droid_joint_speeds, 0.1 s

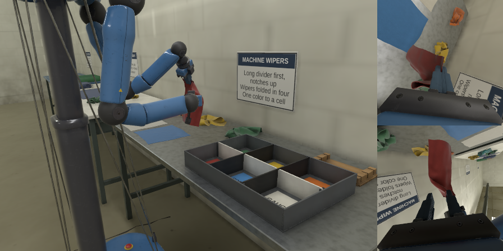R joints -5 -20 112 78 -50 -81, 438 -19 251, 59 80 -13, -81 59 0, 32. L joints -27 11 119 -40 -108 -60, 521 141 317, 49 43 -76, 75 24 62, 3. Torso joints 816. Base. Camera -264 -1117 512, 50 82 -29, 85 -53 -5

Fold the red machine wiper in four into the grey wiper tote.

[0.00, -0.01, -0.01, -0.02, 0.00, 0.02, 0.66, -0.01, 0.01, -0.02, -0.02, 0.00, -0.67, 1.00, 0.000, 0.000, 0.000, 0.00]
